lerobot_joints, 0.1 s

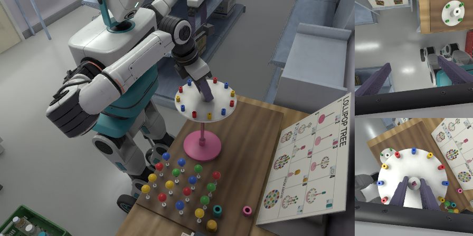R joints 125 44 -92 110 -65 83 19, 425 -110 285, 23 27 -94, 76 -65 0, 31. L joints 138 76 -93 132 129 -113 64, 250 299 259, 0 0 -100, 0 -100 0, 128. Torso joints 356. Base. Camera 612 -690 823, -31 61 -73, 92 40 -6
{"right_j1.pos": 125.0, "right_j2.pos": 44.2, "right_j3.pos": -92.2, "right_j4.pos": 109.7, "right_j5.pos": -65.2, "right_j6.pos": 82.6, "right_j7.pos": 18.7, "right_grip.pos": 24, "left_j1.pos": 137.5, "left_j2.pos": 75.7, "left_j3.pos": -93.3, "left_j4.pos": 131.5, "left_j5.pos": 129.3, "left_j6.pos": -112.5, "left_j7.pos": 63.7, "left_grip.pos": 100, "t1.pos": 355.8, "forward.pos": 0.0, "left.pos": 0.0, "turn_left.pos": 0.0}

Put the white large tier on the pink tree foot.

{"right_j1.pos": 123.0, "right_j2.pos": 46.4, "right_j3.pos": -93.3, "right_j4.pos": 113.6, "right_j5.pos": -67.3, "right_j6.pos": 80.7, "right_j7.pos": 19.6, "right_grip.pos": 17, "left_j1.pos": 137.6, "left_j2.pos": 75.7, "left_j3.pos": -93.3, "left_j4.pos": 131.6, "left_j5.pos": 129.3, "left_j6.pos": -112.6, "left_j7.pos": 63.7, "left_grip.pos": 100, "t1.pos": 355.9, "forward.pos": -0.2, "left.pos": 0.0, "turn_left.pos": 0.0}
